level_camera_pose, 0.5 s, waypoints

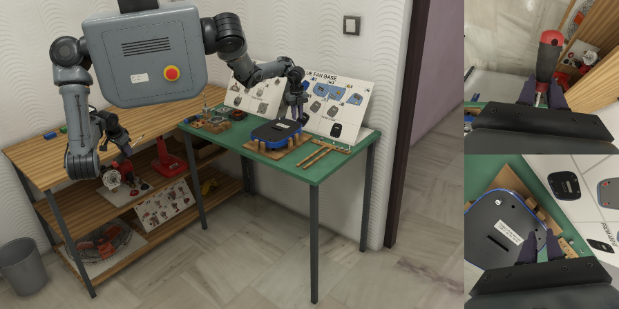R 229 821 1702, 0 100 0, 97 0 23, 22. L -554 790 1456, 6 92 38, -81 -18 56, 27. Base. Camera 933, -6 51 86, 99 11 0
R557705675500600500597500523022 L361697614506592538419482556027 B500500500

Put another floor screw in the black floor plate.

R576705662500600500532500595022 L361697614506592538419482556000 B500501500
